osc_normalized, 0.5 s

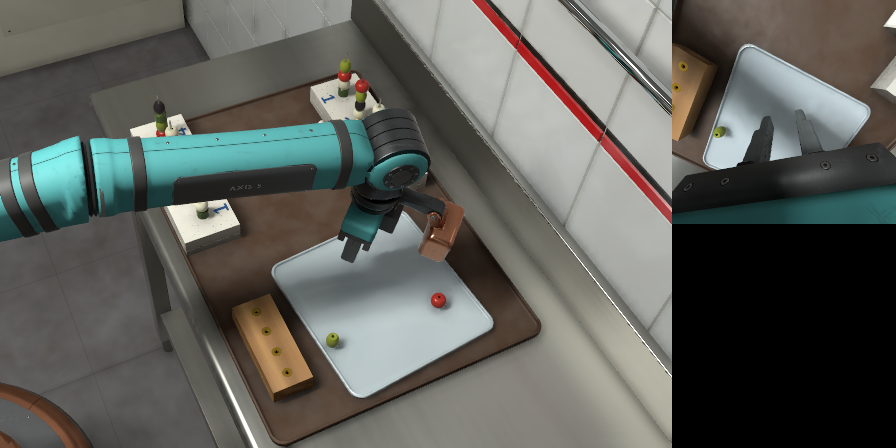R 690 -296 85, -7 14 -99, 88 47 0, 30. Camera 109 -810 1132, 44 42 -79, 74 -67 5

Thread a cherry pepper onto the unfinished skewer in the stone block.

[0.286, -0.579, -0.116, 0.055, 0.024, -0.164, 0.46]
